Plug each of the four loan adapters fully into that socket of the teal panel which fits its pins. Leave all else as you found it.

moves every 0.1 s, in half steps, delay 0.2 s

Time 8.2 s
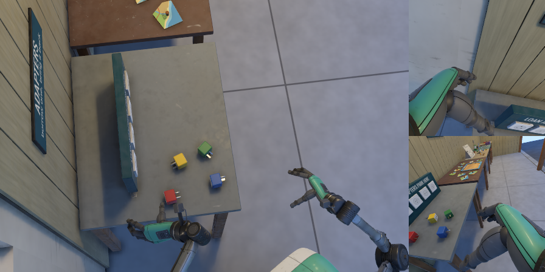C570 R584964363426567504502497600096t515488623i521606624m504606625r487607622l472604602e674991306 L460932337464567565588500548096t515512623i521394624m504394625r487393622l472396602e467907241

hold
R500494500e505490498 L501496498
R501484498e517468494 L499484497e499486497
R500470496502500501500e523446488 L500472496e498470495
R500460496e523432483 L500462496502500501500e497456496
R501450498e518426485 L500454496e497448496
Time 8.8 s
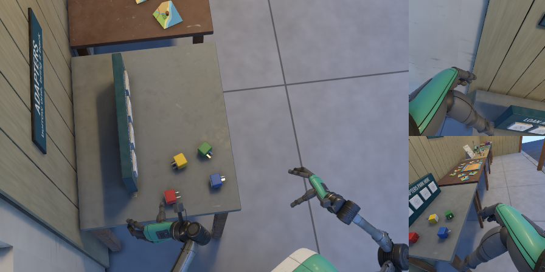C570 R584960363426567504502497600096t515488623i521606624m504606625r487607622l472604602e677985305 L460929336464567565588500548096t515512623i521394624m504394625r487393622l472396602e467904240

R501444498e514426487 L499446497e499444497
R500450500e510432487 L500448500501500498500e499446497
R500456500e508438486 L500456500e498448499
R502460501e506444485 L500460500e498448499
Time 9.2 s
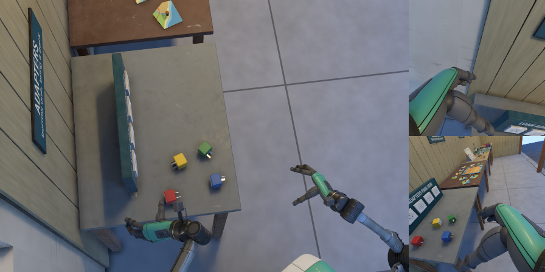C570 R584949362426567504502496600096t515488623i521606624m504606625r487607622l472604602e680970302 L460918336464566566588499548096t515512623i521394624m504394625r487393622l472396602e467893240

R500462500e504446484 L500462500e499448502
R500460500e503446486 L500460500e499448502
R500458500e503446486 L500458500e499448502
R500458500e503444486 L500458500e500448500
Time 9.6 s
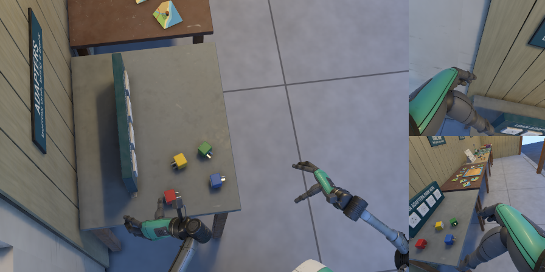C570 R584940362426567504502497600096t515488623i521606624m504606625r487607622l472604602e681957299 L460910336464566566588499548096t515512623i521394624m504394625r487393622l472396602e467881240

R502456501e504442489 L502456501e502448501
R502460501e503448490 L502458501e502450501
R500462500e501452489 L500462500e502452501
R500460500e501450489 L499460502e500452500
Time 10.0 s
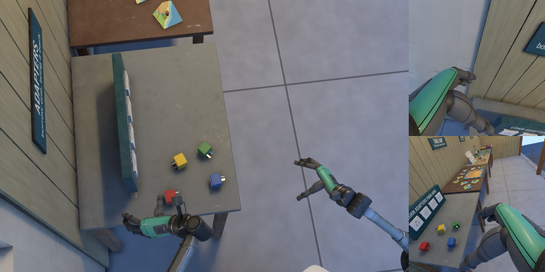C570 R584931362426567504502497600096t515488623i521606624m504606625r487607622l472604602e681946297 L460900336464566566588499548096t515512623i521394624m504394625r487393622l472396602e467870240

R502460501e503448490 L499458502e501450503
R502460501e502448492 L500460500e501450503
R499460502e502448492 L500458500497500501500e502450501
R499464502e502448492 L501462503e503452504
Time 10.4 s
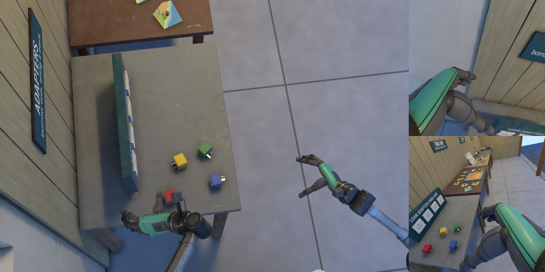C570 R584923363426567504502497600096t515488623i521606624m504606625r487607622l472604602e682935295 L460892336464566566588499548096t515512623i521394624m504394625r487393622l472396602e467860240

R502472501e503454490 L501472503e501456503
R500482500e503466490 L501484503e499466502
R500494500e502482497 Le500484500
hold
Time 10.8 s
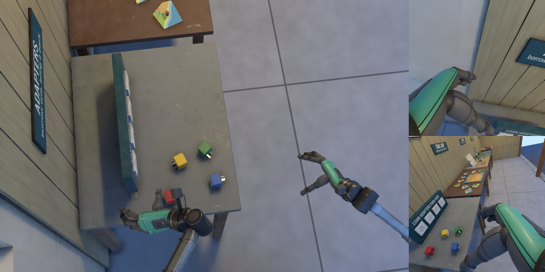C570 R584917363426567504502497600096t515488623i521606624m504606625r487607622l472604602e682925293 L460885337464567565588500548096t515512623i521394624m504394625r487393622l472396602e467850241

hold
hold
hold
hold
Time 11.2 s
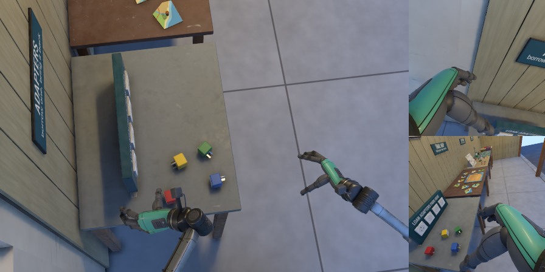C570 R584917363426567504502497600096t515488623i521606624m504606625r487607622l472604602e682925293 L460886337464567565588500548096t515512623i521394624m504394625r487393622l472396602e467850241

Lr500502500
R500498500 Li501500500m501500500r500525500l501510505
Li502500500m502500500r501555484l504540505
Lr502560459l507562484
Li502500500r502539446l506553457
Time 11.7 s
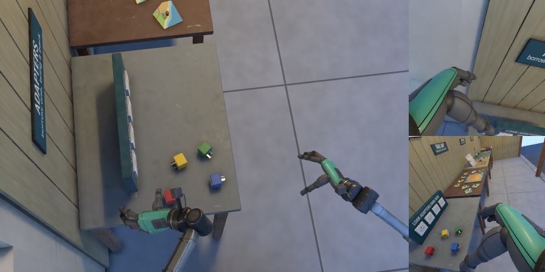C570 R584917363426567504502497600096t515488623i521606624m504606625r487607622l472604602e682925293 L460886337464567565588500548096t515512623i522394624m504394625r487408622l472401605e468850241

Lr502514461l503525454
Ll500503474
Lr500500495l500499491
L497498501502498497500t500497501i500506501m500503500l501500497
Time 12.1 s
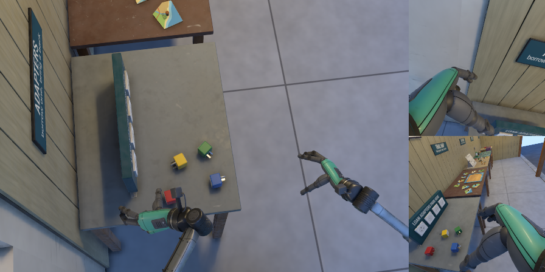C570 R584917363426567504502497600096t515488623i521606624m504606625r487607622l472604602e682925293 L460886337464567565588500548096t515512623i524395624m506394625r490460569l479462565e468850241

L490500506509492484500t500491501i500512501m500509500
L481504514519482470500t500489501i500513501m500512500
L462514527530468450500t500488500i500505500m500512500l500500499
L449528538535454437500t500496500i500503500m500505500
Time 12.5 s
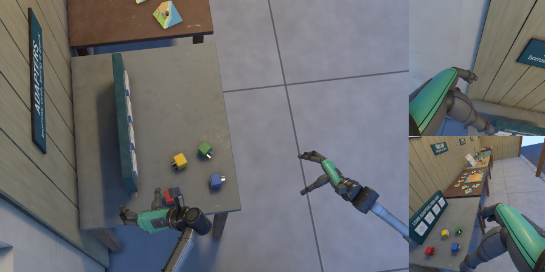C570 R584917363426567504502497600096t515488623i521606624m504606625r487607622l472604602e682925293 L459886338467567566585491552090t515506624i524404626m506400625r490460566l479461560e465852242

R499500502498500499500 L453542538536446435500t500498500i500501500
L468552533534442439500t500488501i500508500m500506500r500500499l500500498
L486560522531438441500t500498500i500501500m500502500r500500501l501500500
R501498498 L498566512528434442500r500500501
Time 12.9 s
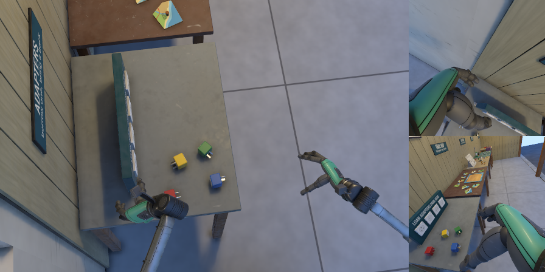C570 R584917363426567503502497600096t515488623i521606624m504606625r487607622l472604602e682925293 L450893345471563572549445567076t515499624i524408626m506407625r490460566l479461560e459861249

L510572506525430443500r500500501l500500501
L519576504521428445500
L526580499516428447500
L531584497514426446500
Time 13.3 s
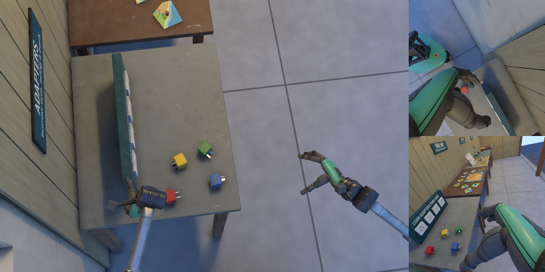C570 R584917363426567503502497600096t515488623i521606624m504606625r487607622l472604602e682925293 L450907348462563568486424563073t515497624i524409626m506410625r490460566l479461560e454869253

L537584495513424448500
L541586493510422450500
L541586493505422450500
L540588495503424449500
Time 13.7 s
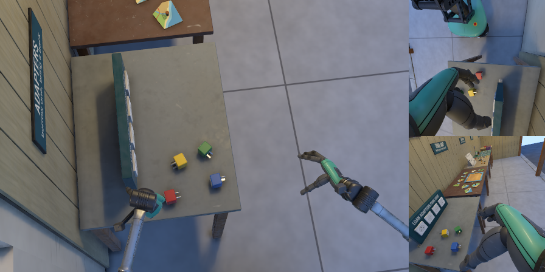C570 R584917363426567503502497600096t515488623i521606624m504606625r487607622l472604602e682925293 L457926347455573551431435532073t515497624i524409626m506409625r490460566l478461560e450880252

L539588496501422450500
L536588497499422449500
L531588501496422450500
L525590505496422450500
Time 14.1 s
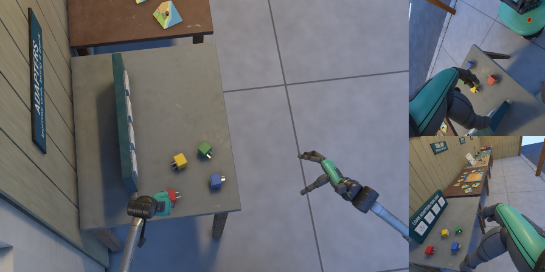C570 R584917363426567503502497600096t515488623i521606624m504606625r487607622l472604602e682925293 L466946345463589527408466482073t515497624i524409626m506409625r490460566l478461560e449883250

L519592511494424449500
L512590516493424448500
L503588523491424447500
L495586529488426448500
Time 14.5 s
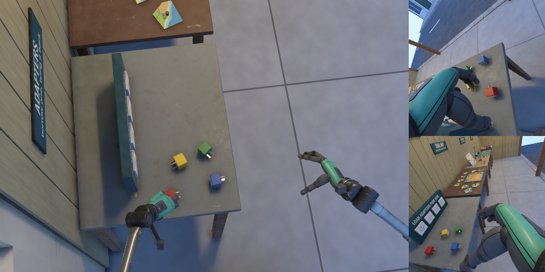C570 R584917363426567503502497600096t515488623i521606624m504606625r487607622l472604602e682925293 L472965346489599508425497434073t515497624i524409626m506409625r490460566l478461560e448888251

L483586539488426448500
L472584546488426448500
L460578555486426447500
L453572559487430449500
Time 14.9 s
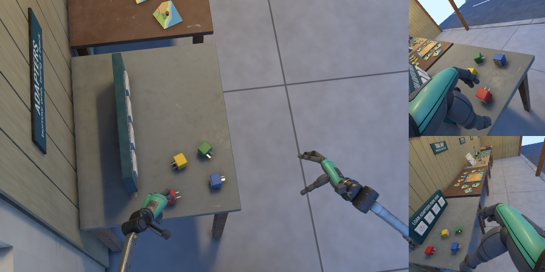C570 R584917363426567503502497600096t515488623i521606624m504606625r487607622l472604602e682925293 L472984353527596503473510404073t515497624i524409626m506409625r490460566l478461560e448904256

L460558551490446460500
L472542537494464474500
L485520519498482487500
L493504505499494497500
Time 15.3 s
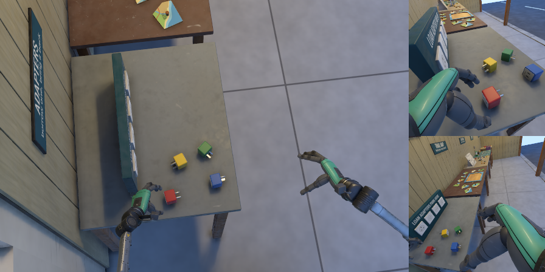C570 R584917363426567503502497600096t515488623i521606624m504606625r487607622l472604602e682925293 L465997365555583512520502402073t515497624i524409626m506409625r490460566l478461560e451921261

hold
hold
L500500500
Lt500499500m500501500
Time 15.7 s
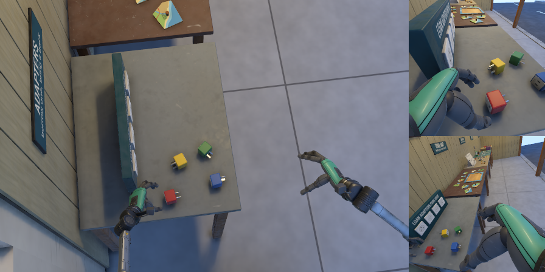C570 R584917363426567503502497600096t515488623i521606624m504606625r487607622l472604602e682925293 L464998366557581515525500403073t515497624i524409626m506409625r490460566l478461560e452922262

L505506503t500495500i500504500m500505500
L513516510500498500500
L524528514t500495500i500504500m501505500
L531536515t500495500i500504500m501505500
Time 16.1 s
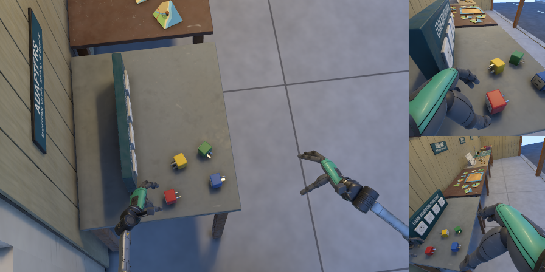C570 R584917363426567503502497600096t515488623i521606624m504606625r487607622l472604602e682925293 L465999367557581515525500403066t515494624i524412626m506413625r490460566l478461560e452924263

L530540512t500495500i500504500m500505500
L527538508t500495500i500504500m500505500
L522532506t500496500i500505500m500505500
L514520503t500496500i500505500m500505500
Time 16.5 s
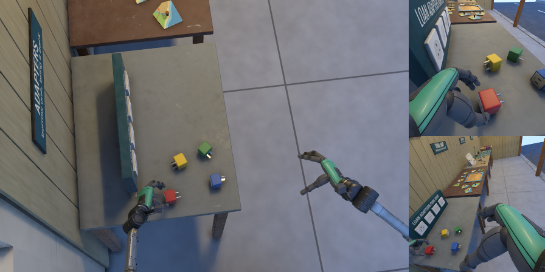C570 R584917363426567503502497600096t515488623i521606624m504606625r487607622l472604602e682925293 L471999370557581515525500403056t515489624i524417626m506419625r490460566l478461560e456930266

L508510502t500496500i500505500m500505500
Lt500496500i500505500m500505500
Lt500496500i500505500m500505500
L501500498t500501500i500505500m500501500
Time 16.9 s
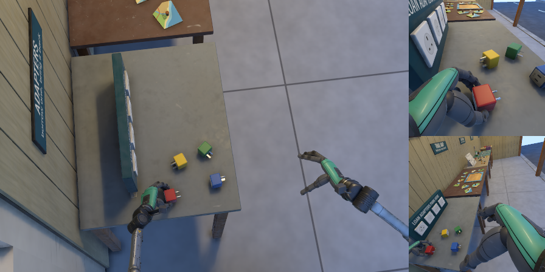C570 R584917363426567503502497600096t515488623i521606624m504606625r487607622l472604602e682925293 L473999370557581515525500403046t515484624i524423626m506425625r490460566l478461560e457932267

Li500506500
Lt499499500i500501500m500501500
Lt500489499i500503499m500505499r500500499l501500499
Lt501480497i499506499m500509498r500500497l501500497
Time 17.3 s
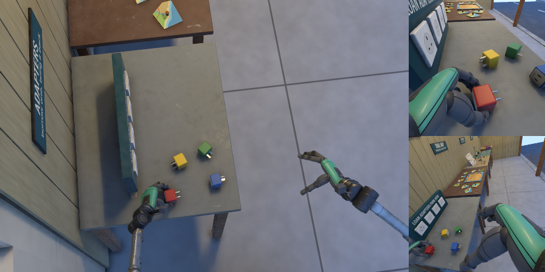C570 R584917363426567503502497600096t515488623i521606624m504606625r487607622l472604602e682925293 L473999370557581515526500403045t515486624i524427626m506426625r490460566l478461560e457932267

Lt502476495i499510498m499511497
Lr500500497
Lt501477495i499512497m499513496r500500497l501499497
Lt501478495
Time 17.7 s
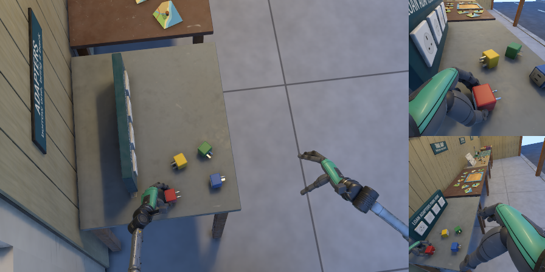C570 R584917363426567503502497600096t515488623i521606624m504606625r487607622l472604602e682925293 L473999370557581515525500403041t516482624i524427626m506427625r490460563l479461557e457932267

Lr500500497
L501484498m500512496r500499497l500500498
L505460496
L510444490510500499500r500499497l500500498
L518442480523500492500e481472457
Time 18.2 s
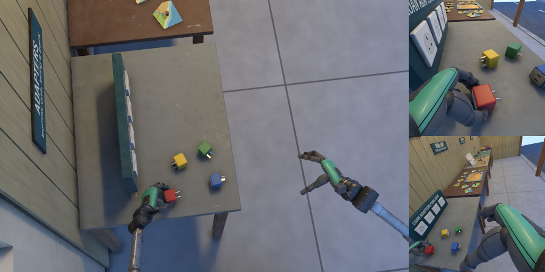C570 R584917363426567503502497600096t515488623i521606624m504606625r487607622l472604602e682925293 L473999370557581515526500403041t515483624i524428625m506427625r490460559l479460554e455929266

L522444473529498489500e486488444
L521448475532496488500t502477495r500499499l500499499e495508435
L524458474529490489500e506530428
L522464473527482488500e520548419
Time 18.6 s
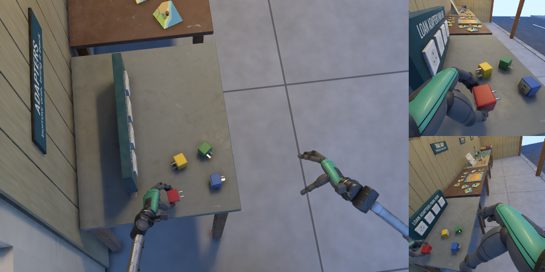C570 R584917363426567503502497600096t515488623i521606624m504606625r487607622l472604602e682925293 L477997366561574528527514405041t515483624i524428625m506427625r490459557l479460552e452925255

L521468471526480487500r499499499l500499499e535564414
L529466464523468488500
L543466453516450488500
L547466449501438489500e612594391
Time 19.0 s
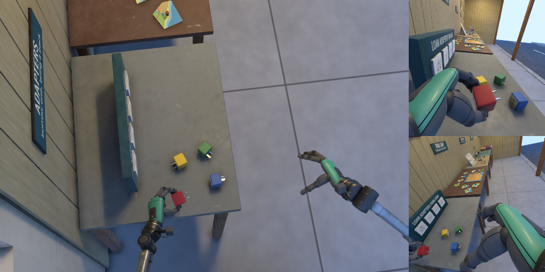C570 R584917363426567503502497600096t515488623i521606624m504606625r487607622l472604602e682924293 L483989361561562549540529413041t515483624i524428625m506427625r490458556l478459551e459938236

L548472451482438492500e602572424
L546484459465446492500e565546470
L542496466453456494500e524526514
L535504474453470494500e499518538
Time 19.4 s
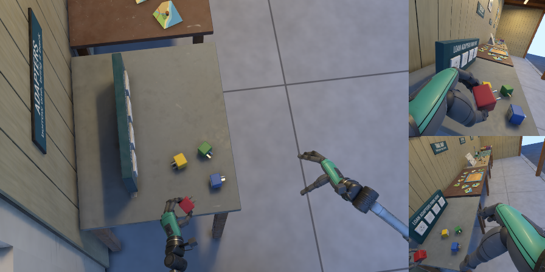C570 R584917363426567503502497600096t515488623i521606624m504606625r487607622l472604602e682924293 L491983351540562568574522436041t515483624i524428625m506427625r490458556l478458551e477953220

L524506481462484495500
L513506489474492497500
L506502497
L503500499
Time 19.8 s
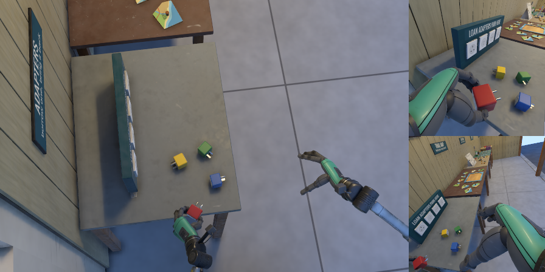C570 R584917363426567503502497600096t515488623i521606624m504606625r487607622l472604602e682925293 L497985346530579553586502448041t515483624i524428625m506427625r490458556l478458551e477956227

hold
hold
B501499501
B504495505
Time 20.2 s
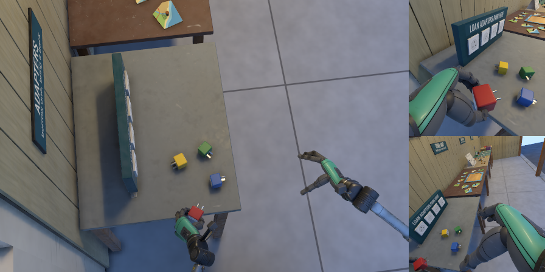C570 R584917363426567503502497600096t515488623i521606624m504606625r487607622l472604602e682925293 L498985345530581551586501449041t515483624i524428625m506427625r490458556l478458551e477956227

B508490511
B512484516
B517479522
B521474527
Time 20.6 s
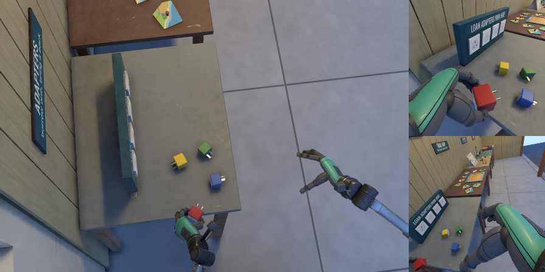C570 R584916366426567501499497600096t515488623i521606624m504606625r487607622l472604602e685925299 L498985346529580552587500451041t515483624i524428625m506427625r490458556l478458551e481956227

B525470532
B529466537
B533462542
B536458546
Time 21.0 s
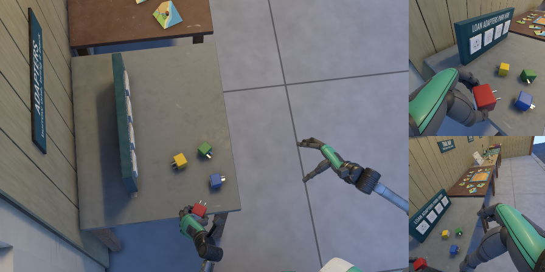C570 R585917376426567494490497599096t515488623i521606624m504606625r487607622l472604602e691925319 L502985349523581554592501460041t515483624i524428625m506427625r490458556l478458551e495956229

B538455549
B541452552
B544450555
B546448558
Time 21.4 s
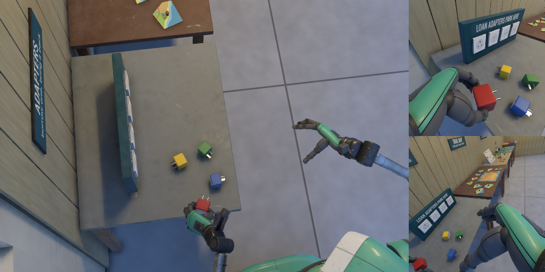C570 R585917393428567484476497597096t515488623i521606624m504606625r487607622l472604602e698925351 L506985353515581557596501473041t515483624i524428625m506427625r490458556l478458551e517956234

L498500503498500499500 B547446560
B548445561
B549444561
L500500500 B549444561
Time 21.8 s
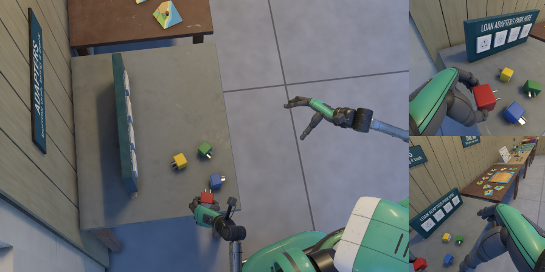C570 R580917413432567471459497591096t515488623i521606624m504606625r487607622l472604602e699925392 L510985360505581559600500491041t515483624i524428625m506427625r490458556l478458551e541956244

B549444561
B548445560
B547447559
B545449557
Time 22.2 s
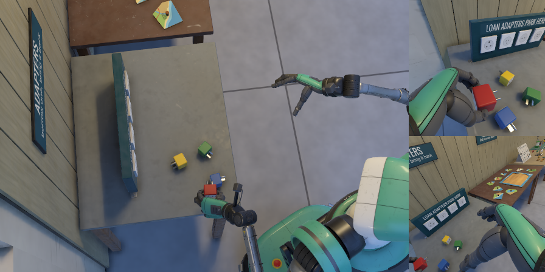C570 R573917432438567459443497582096t515488623i521606624m504606625r487607622l472604602e693925433 L513985368495581559600500509041t515483624i524428625m506427625r490458556l478458551e565956260

B543451554
B540453551
B537456548
B534459545
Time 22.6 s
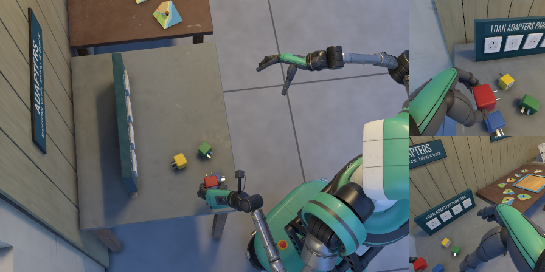C570 R563917448446567450431497572096t515488623i521606624m504606625r487607622l472604602e681925468 L514985375485581557597500525041t515483624i524428625m506427625r490458556l478458551e583956276

B531463540
B528467535
B524471530
L499500497 B520476526
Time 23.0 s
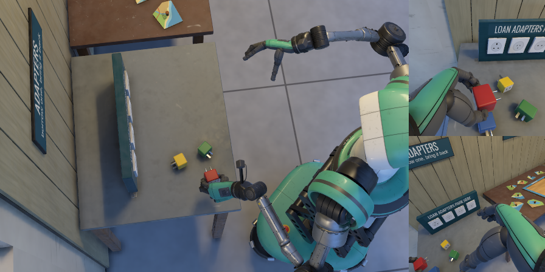C570 R554917459452567444422497563096t515488623i521606624m504606625r487607622l472604602e669925493 L515985380478581555593500537041t515483624i524428625m506427625r490458556l478458551e595956291

B515481520
B511487515
B506492509
B503497504
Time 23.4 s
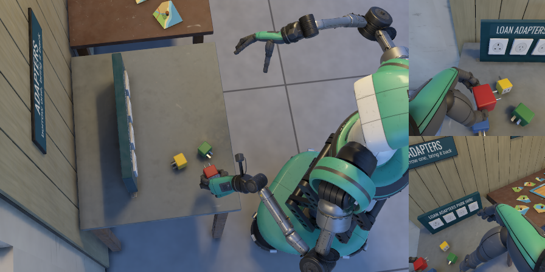C570 R548917464456567441418498558096t515488623i521606624m504606625r487607622l472604602e662925505 L514985383475581553591500542041t515483624i524428625m506427625r490458556l478458551e600956299

B503497503
B507495506
Lt503477495i498511498m500511497r500499500 B513491511
B519488515
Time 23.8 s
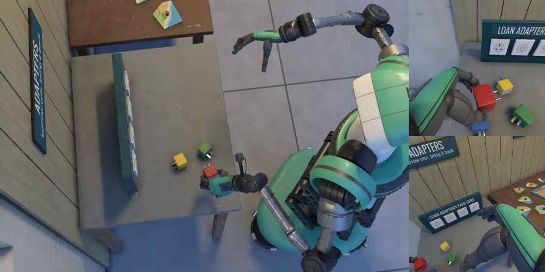C570 R547916463457567440418497557096t515488623i521606624m504606625r487607622l472604602e659925508 L514985382474581553590500544041t515483624i524428625m506427625r490458556l478458551e601956301

B524485520
B529482524
B533480527
B536478530
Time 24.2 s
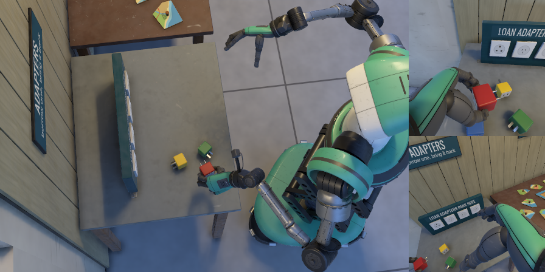C570 R538917469460567438415497552096t515488623i521606624m504606625r487607622l472604602e648925519 L510985386471581551587500549041t517483624i523427625m507427625r490457556l478458551e601956309

B539476533
B542474535
B544473537
B545472538
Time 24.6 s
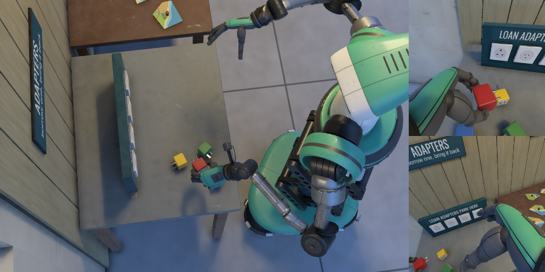C570 R523917476466567434410497544096t515488623i521606624m504606625r487607622l472604602e627925537 L503985391466581548582500557041t517483624i523427625m507427625r490457556l478458551e601956323

B546472539
Lt500477495 B547472538
B546472538
B545473537
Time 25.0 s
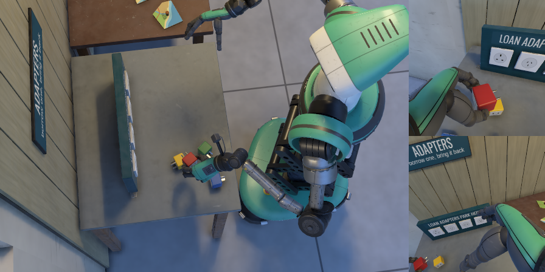C570 R504917483474567431406497533096t515488623i521606624m504606625r487607622l472604602e601925555 L494985396461581544575500566041t517483624i523427625m507427625r490457556l478458551e599956339

B543474536
B540475533
B536477531
B533479528
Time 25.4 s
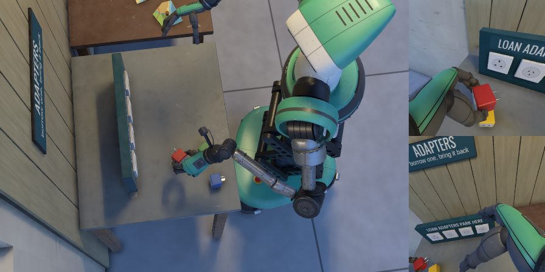C570 R485917487482567428403498523096t515488623i521606624m504606625r487607622l472604602e574925569 L485985399457581540568500574041t515483624i523427625m507427625r490457556l478458551e596956354

B529482525
B525484521
B520487517
B515491512
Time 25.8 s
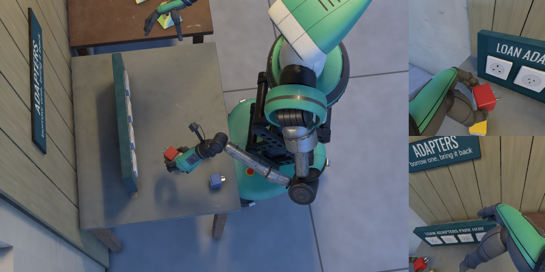C570 R472917489487567427401498515096t515488623i521606624m504606625r487607622l472604602e555925577 L478985401454581536562500578041t515483624i523427625m507427625r490457556l478458551e593956364

B509494508
hold
hold
hold
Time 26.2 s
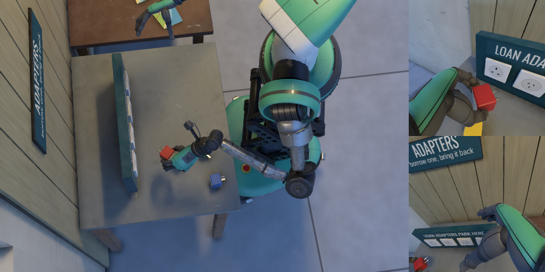C570 R467917489489567427401498513096t515488623i521606624m504606625r487607622l472604602e548925579 L476985402453581535560500580041t515483624i523427625m507427625r490457556l478458551e591956368

hold
hold
hold
hold
